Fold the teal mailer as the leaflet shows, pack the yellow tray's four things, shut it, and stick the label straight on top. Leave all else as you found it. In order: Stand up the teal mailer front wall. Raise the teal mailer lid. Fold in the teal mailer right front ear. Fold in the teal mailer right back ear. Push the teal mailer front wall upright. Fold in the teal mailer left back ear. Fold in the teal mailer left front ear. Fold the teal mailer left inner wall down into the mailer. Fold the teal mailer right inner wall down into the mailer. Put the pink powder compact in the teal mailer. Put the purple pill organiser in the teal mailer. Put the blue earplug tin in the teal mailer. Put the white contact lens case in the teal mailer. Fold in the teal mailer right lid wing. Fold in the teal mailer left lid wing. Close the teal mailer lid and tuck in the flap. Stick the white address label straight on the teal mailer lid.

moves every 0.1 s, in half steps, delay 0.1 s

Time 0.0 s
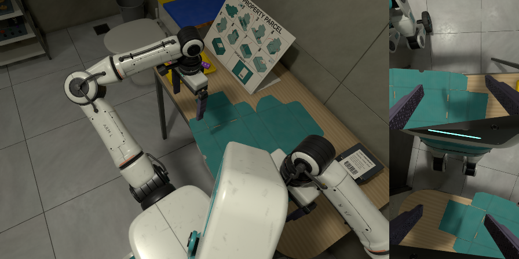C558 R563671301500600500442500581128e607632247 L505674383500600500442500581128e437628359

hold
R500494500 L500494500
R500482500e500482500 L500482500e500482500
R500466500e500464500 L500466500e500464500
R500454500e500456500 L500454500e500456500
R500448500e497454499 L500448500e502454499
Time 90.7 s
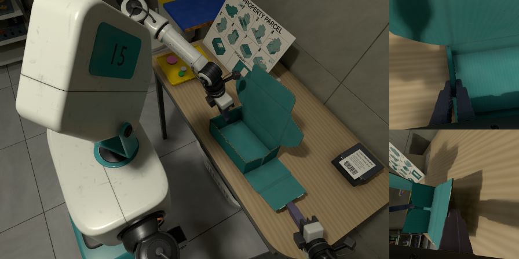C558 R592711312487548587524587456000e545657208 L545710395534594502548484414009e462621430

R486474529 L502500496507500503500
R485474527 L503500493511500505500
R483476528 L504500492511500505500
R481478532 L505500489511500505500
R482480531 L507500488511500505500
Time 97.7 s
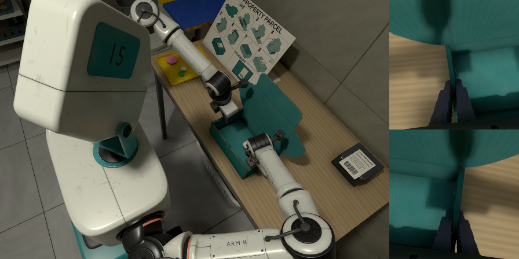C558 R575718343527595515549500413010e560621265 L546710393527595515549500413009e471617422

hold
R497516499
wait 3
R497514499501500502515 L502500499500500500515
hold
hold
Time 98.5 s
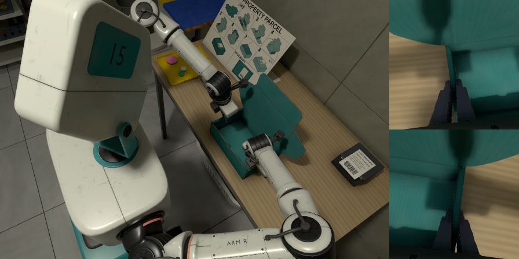C558 R574720343527595515549500413019e561622266 L546710393527595515549500413009e471617422

hold
hold
R501500502500500500500
R501500502
hold
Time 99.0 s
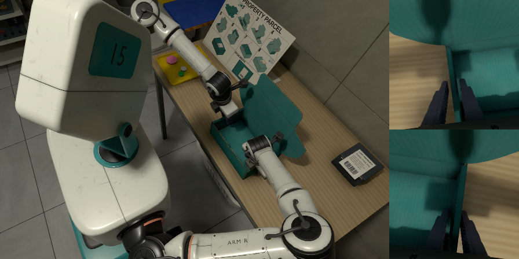C558 R575721343527595515549500413024e561622266 L547710393527595515549500413024e471617422

hold
R500452500 L498476501
R500406500 L498452501e485476496
R499390498 L497444499e482472495
R498400501 L500450500
R491440518 L501470502
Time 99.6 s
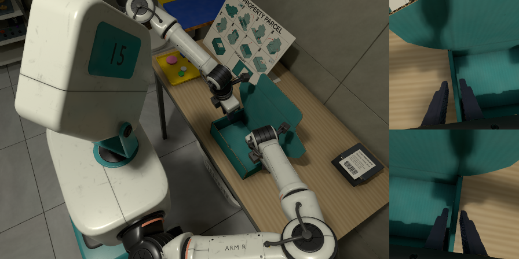C558 R574704343527595515549500413024e558616262 L546701393527595515549500413024e468613422

R484484530 L500490500
R490512524
R497522509
R498524501 L500500500
R498524501
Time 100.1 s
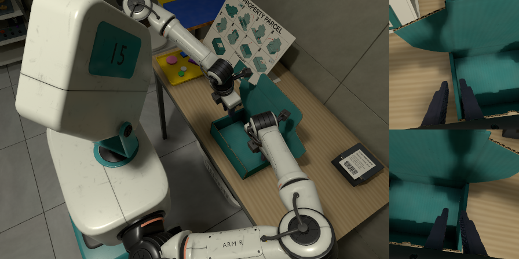C558 R572699348527595515549500413024e557613265 L546697393527595515549500413024e467611421

R500524500e500502507
R500524500
R502526499
R501528497
hold
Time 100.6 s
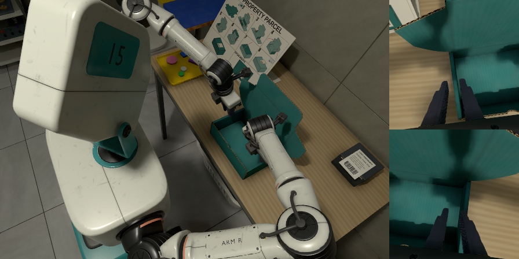C558 R572702348528595515549500413024e557614267 L546697393527595515549500413024e467611421

hold
hold
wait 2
L506502501
L507502503
hold
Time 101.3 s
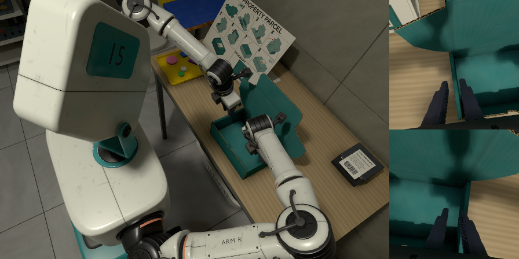C558 R572702348528595515549499413024e557614267 L546697393527595515549500413024e468611421

hold
hold
R504480495502498503511 L486482526500500500540
R506438491502494503500 L468466553500500500540
R513422487506480501500 L454472572500500500540
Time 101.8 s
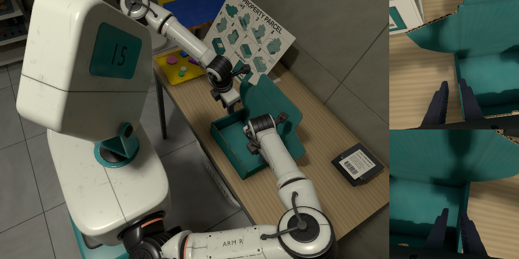C558 R573699347527595515550499413024e556613266 L545695398527595515549500413024e465611423

R518438476507468500500 L446490582500500500540
R526458471509464499500 L444502586501500502540e419518540
R525466469509464499500 L443504587501500502528e420520535
R523466470509464499500 L439506585e419540537
R523466470506464498500 L439508585e418554536
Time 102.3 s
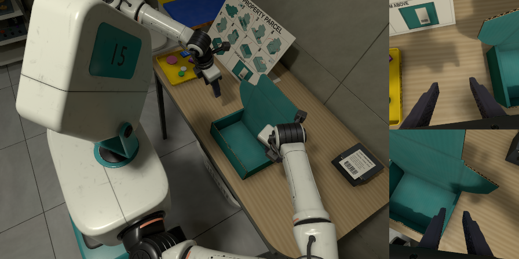C558 R578684340521593530574505433035e556615247 L529692420527595515549500413064e443615434

R523468470506464498500 L439510585e419550526
R523466470507462500500 L438510583e421552519
R522468468507462500500 L438508583e425558514
R520468469506464498500 L438510583e430552506
R523468473508464497500 L438510583e437544499
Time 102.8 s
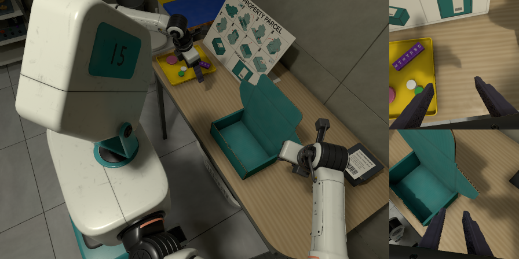C558 R584674331509590542593508463035e555622233 L511695444527595515549500413086e420631441

R523470477508462497500 L439508585e442542496
R525476483506462498500 L438510583e447538492
R527476489507464500500 L438512583
R527480494507464500500 L438510583
R528480495508464497500 L438508583
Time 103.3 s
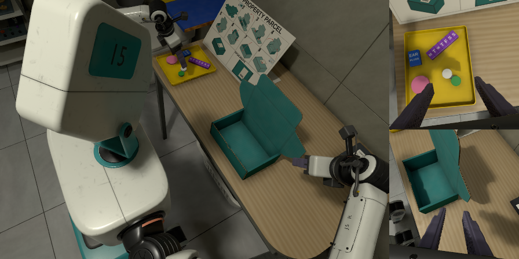C558 R591666326493587549600508499035e556626232 L493698467527595515549500413086e404643439

R529482500508464497500 L438510583
R530484502508462497500 L441510578
R529484504506462498500 L465506548
R531486506506466498500
R533494514506470498500
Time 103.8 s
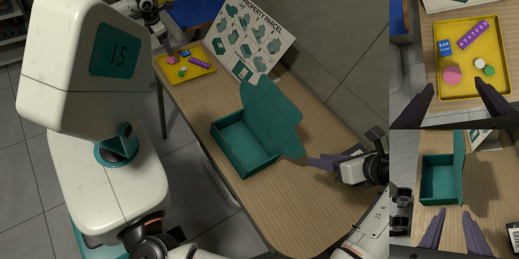C558 R599661327476583550594506534035e561628244 L480700484527595515549500413086e397649437

R534502525506476498500
R524504525503484498500 L501500502
R512502511
hold
hold
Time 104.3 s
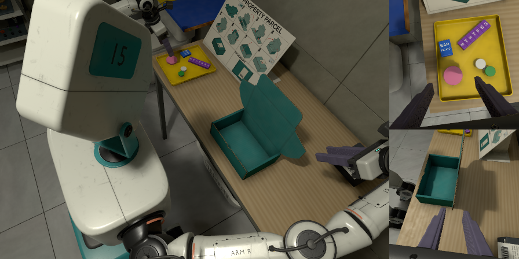C558 R605661331469582549587504549035e563628265 L480699484527595515549500413086e398648437

hold
hold
R500500500
L497498499
hold
hold
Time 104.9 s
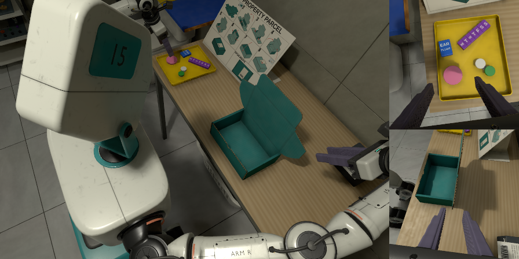C558 R605661331469582549587504549035e563628264 L480699484527595515549500413086e397648437

L502502499500498500488
L503506501502486499500
L507512503503472498500
L508516504503466498500
L508516504503466498500
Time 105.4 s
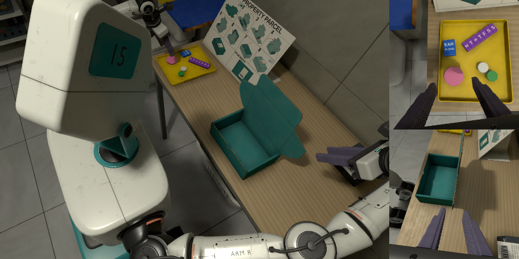C558 R605661331469582549587504549035e563628264 L481702485524594522564501423074e398649437

L506514506505466497500
L505514504505466497500
L505514504503466498500
L507516503503466498500
L507514503503466498500
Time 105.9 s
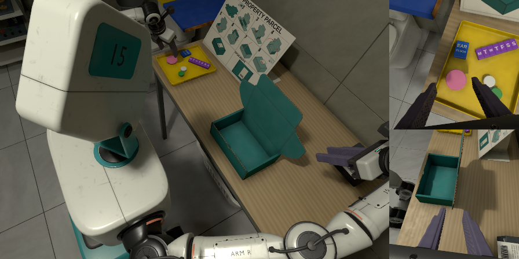C558 R605661331469582549587504549035e563628264 L482705486518593532584502446074e399648438

L504514502503464498500
L504514502505464497500
L505514504505466497500
L507514503503466498500
L504516502503466498500
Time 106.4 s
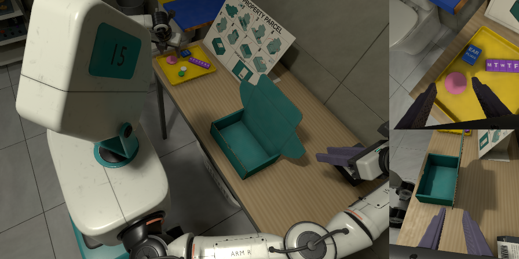C558 R605661331469582549587504549035e563628264 L484709487509591540597501477074e405645440

L503522505504470499500
L503530505504474499500
L503540508502484499500
L499542510
L500528507
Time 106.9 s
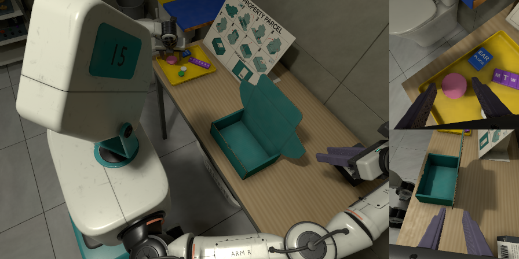C558 R605661331469582549587504549035e563628264 L485719489500590543600501500074e413644442

hold
hold
hold
L500500500500500500467
hold
hold
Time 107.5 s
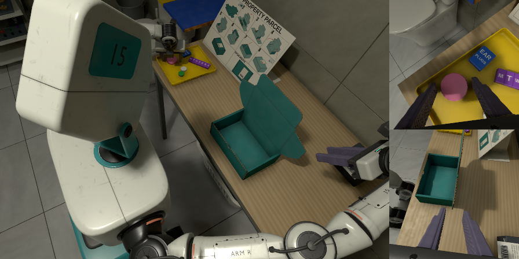C558 R605661331469582549587504549035e563628264 L485720489500590543600500499072e413644442

hold
hold
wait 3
L500454500
L502410499
L506396491500502500500
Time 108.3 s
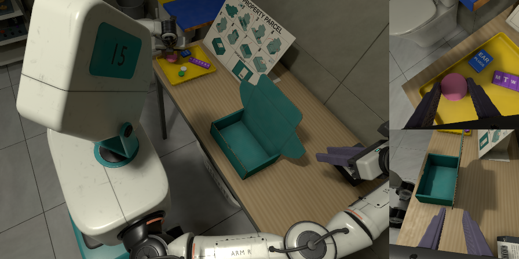C558 R605661331469582549587504549035e563628264 L485710489500590543600500499055e412643442

L512404482500506500500
L530426458500512500500
L546452436501516502500e524470500
L557476423501520502500
L561492415498522501500
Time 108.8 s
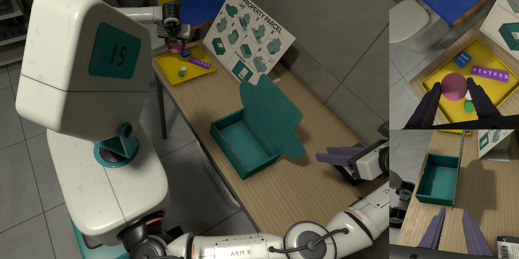C558 R605661331469582549587504549035e563628264 L493693478505590544599500489055e414638441

L560502414497522499500
L563502414499522498500
L563502414500522500500e549476498
L562502413498522501500e553474496
L560500414497522499500e558476493
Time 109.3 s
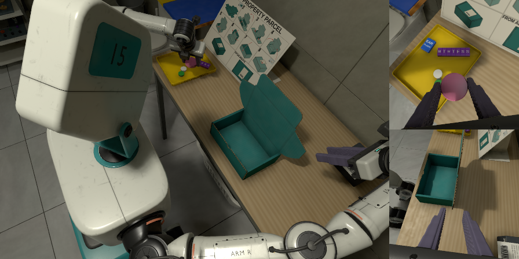C558 R605661331469582549587504549035e563628264 L510693454513590542595501468055e426632442

L561500415499524498500e557478491
L561502415499524498500
L560502414499522498500
L562500413500522500500
L560500414500522500500
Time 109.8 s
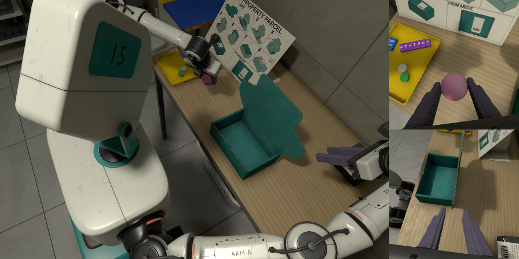C558 R605661331469582549587504549035e563628264 L528693430522590538586500448055e443627439

L561500415499522498500e565482471
L561500415499524498500
L560500414500524500500
L562500413499522498500
L562500413499522498500
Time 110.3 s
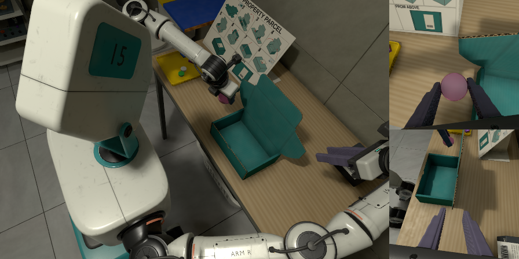C558 R605661331469582549587504549035e563628264 L545693406529590532572501431055e463623430

L560500414500522500500
L560500414499522498500e559496451
L560500414499524498500e555498449
L560500414499524498500e553504445
L556500419499522498500
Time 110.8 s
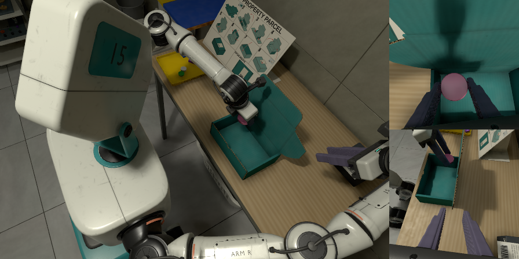C558 R605661331469582549587504549035e563628264 L562693382535590525556501417055e481623417

L534500451
L509500484
hold
hold
hold
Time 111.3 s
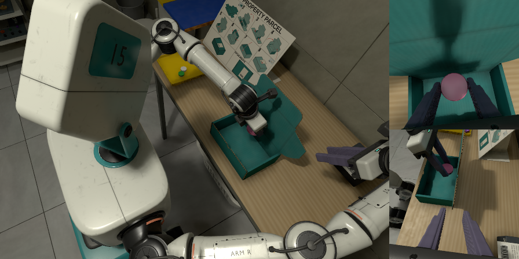C558 R605661331469582549587503549035e563628264 L568693373538590521550500413055e488624409

hold
L504544502500502500500
L507588503
L507600500
L504590499
L503570501
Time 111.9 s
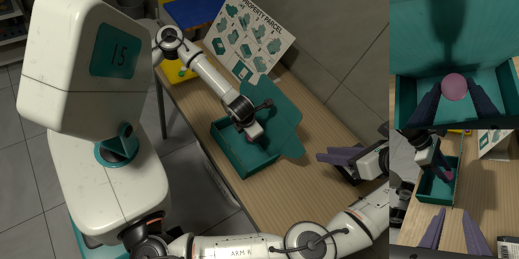C558 R605661331469582549587504549035e563628264 L569711373538590521549500413055e492634410

L500548500
L500524500
hold
hold
hold
L500500500500500500514
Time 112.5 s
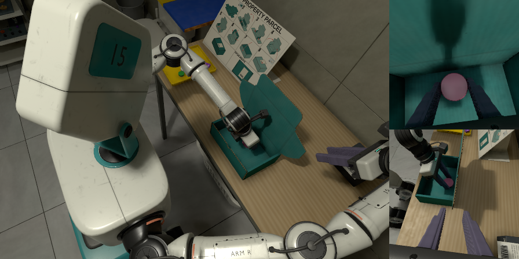C558 R605661331469582549587504549035e563628264 L570720373538590521549500413055e493638409

hold
hold
hold
hold
hold
L498476501
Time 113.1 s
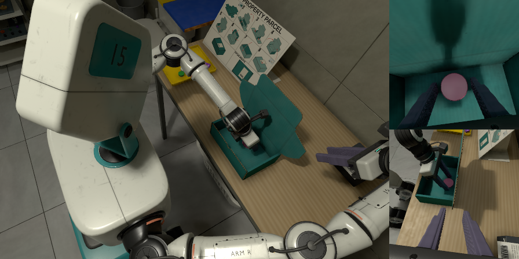C558 R605661331469582549587504549035e563628264 L570720373538590521549500413069e493638409

L496432498
L493400497e484444501
L491394501e479440502
L483412521501506502500
L469442554501514504500
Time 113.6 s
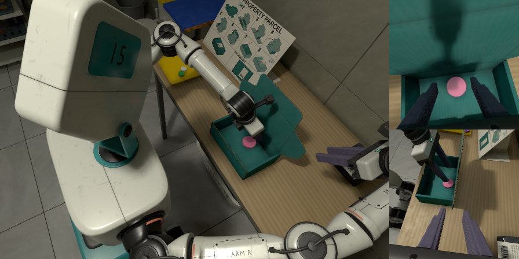C558 R605661331469582549587504549035e563628264 L568698373539590521548500412069e489627410

L459468578499520503500
L454488589499524503500
L453498592501524504500
L451502593499524506500
L453500592499524506500
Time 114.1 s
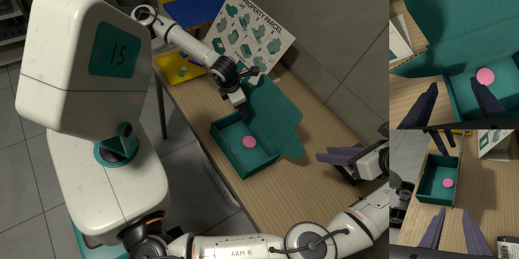C558 R605661331469582549587504549035e563628264 L556692396539591513529501404069e470626428

L453500592501522504500
L453502592501522504500e421516534
L454504593501524504500
L457502594501524504500
L457506594501522504500
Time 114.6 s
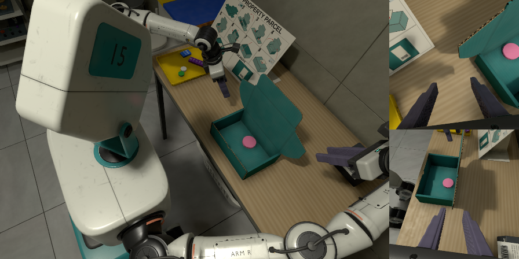C558 R605661331469582549587504549035e563628264 L542692422538593503506501400069e447632440

L458508596502522503500
L459510597502522503500
L461510596501522504500
L460512594501522504500
L461512596501522502500e487504502
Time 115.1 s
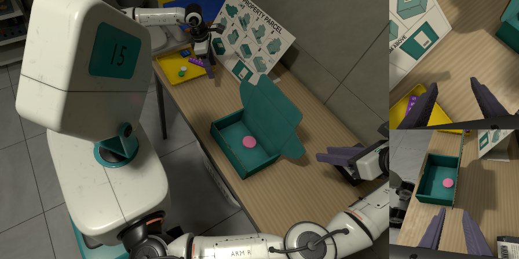C558 R605661331469582549587503549035e563628264 L531695449534594496485501401069e434639443

L461512596502522503500e498504501
L461508596502522503500e510508501
L461512596501522504500e526506499
L463512592502520503500
L466510586502518503500
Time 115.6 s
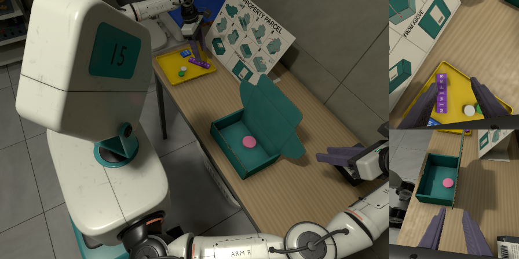C558 R605661331469582549587503549035e563628264 L519698475530595488464500407069e435641443

L471508575502516503500
L485504542501510502500
L496502512
L501500502503500501500
hold
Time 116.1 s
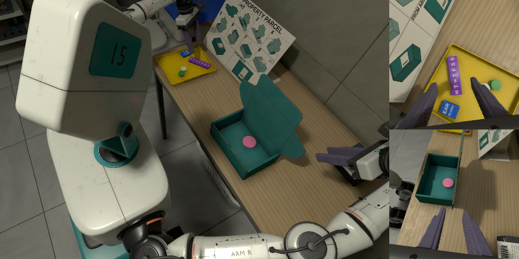C558 R605661331469582549587503549035e563628264 L514699488528595485455499411069e445642442

hold
L513536494500500500487
L524570486
L523576484
L517562489
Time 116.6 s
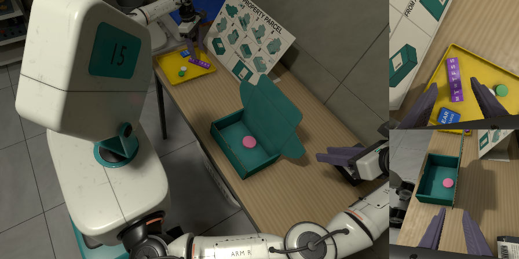C558 R605661331469582549587504549035e563628264 L518711485527595486455499411061e446647442

L512550492
L509542496
L504526499
hold
hold
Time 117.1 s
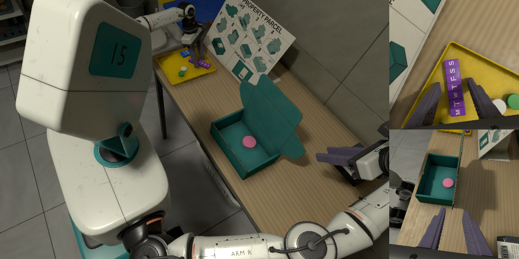C558 R605661331469582549587504549035e563628264 L520720484528595486455500411056e447651442

hold
L500500500501500502460
hold
hold
hold
hold
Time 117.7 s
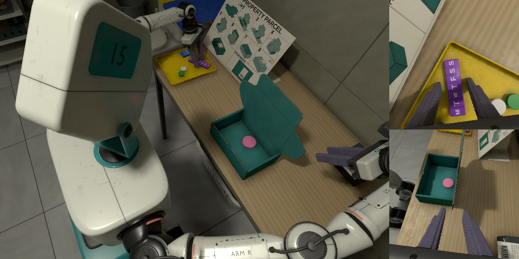C558 R605661331469582549587504549035e563628264 L520720484527595486455500411031e447651442

hold
hold
hold
L500454500
L499408498
L501392490
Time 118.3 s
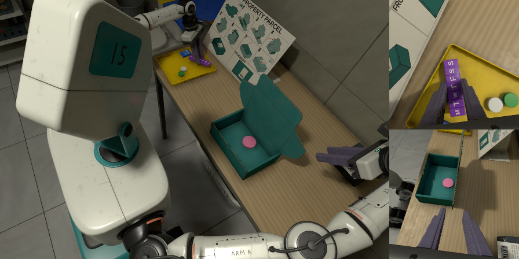C558 R605661331469582549587504549035e563628264 L520713484527595486455500410029e447649442

L503402476500496500500
L509428446500490500500e459462503
L515454418500484500500
L516478402497482499500
R500500500 L517494397497480499500
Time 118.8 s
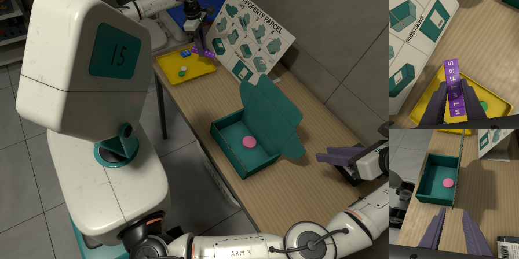C558 R605661331469582549587504549035e563628264 L523693467529595490466501406029e436639443

L518502394497480499500
L516502395497480499500
L517502397497480499500
L519502396497482499500
L519500396498482501500e521480495
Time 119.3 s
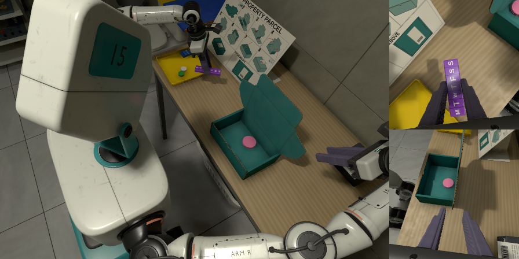C558 R605661331469582549587504549035e563628264 L527693441531595495483501401029e432638443

L523500398498480501500e532476493
L526502398498480501500e542478491
L532502401500480500500e556478487
L539500404499478498500e569476480
L545500405497478499500e578472472
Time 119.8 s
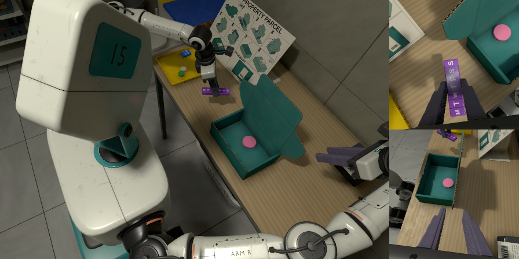C558 R605661331469582549587504549035e563628264 L535693413531595501502501400029e443632441

L549500407500478500500
L552500409500478500500
L552500409499480498500
L551500411499480498500
L552500409499480498500
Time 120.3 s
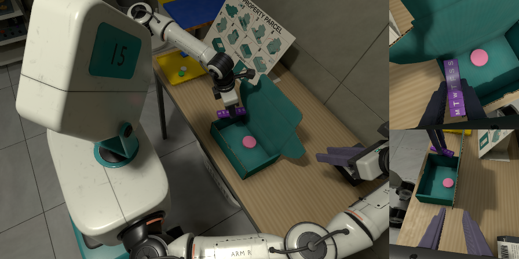C558 R605661331469582549587504549035e563628264 L549693387529595507523500403029e467625429

L552500409499478498500
L554500411499478498500e573484415
L554500411501480497500e567490409
L552500409501480497500
L547500416500482500500
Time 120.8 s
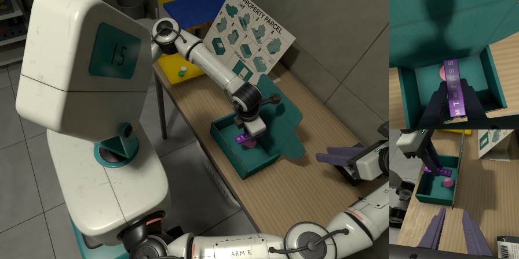C558 R605661331469582549587504549035e563628264 L566694360527595514544500410029e492622401

L529500449499488498500
L509500484
hold
hold
L504544502
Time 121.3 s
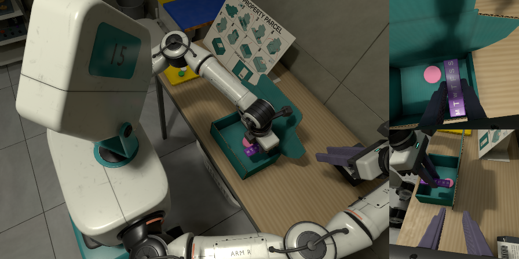C558 R605661331469582549587504549035e563628264 L569694353527595515549500413029e496623394

L508588504
L508600504
L505590504500502500500
L503570501
L501548502
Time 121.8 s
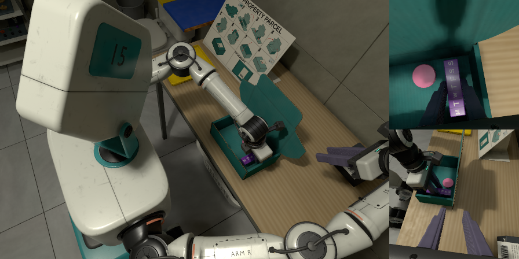C558 R605661331469582549587504549035e563628264 L571716354527595515549500413029e499633394

L498524501
L500506500
hold
hold
L500500500500500500514
hold
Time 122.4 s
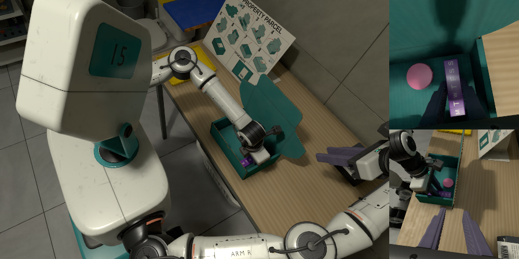C558 R605661331469582549587504549035e563628264 L571720354527595515549500413029e500637394

hold
hold
L500492500
L500454500
L500412500
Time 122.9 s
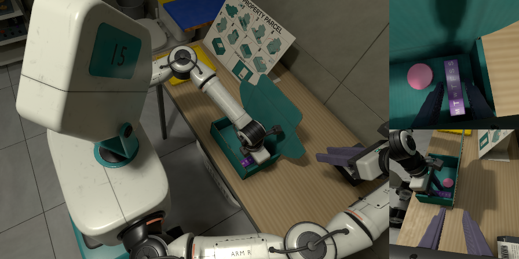C558 R605661331469582549587504549035e563628264 L571716354527595515549500413043e500634395

L498396504500498500500
L493400512500496500500
L482424541501488502500
L467454573501476502500
L458480591500470500500e459472557
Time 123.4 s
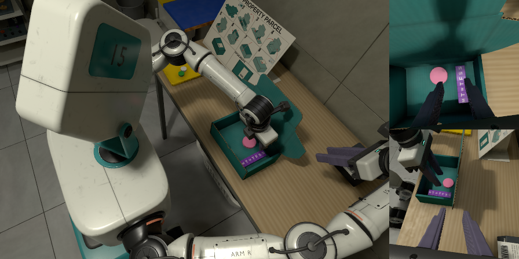C558 R605661331469582549587504549035e563628264 L568694361526595517555500416043e495624397

L452494597500470500500
L452498597501468502500
L453500599501468502500
L453500599501468502500
L453500599498468501500
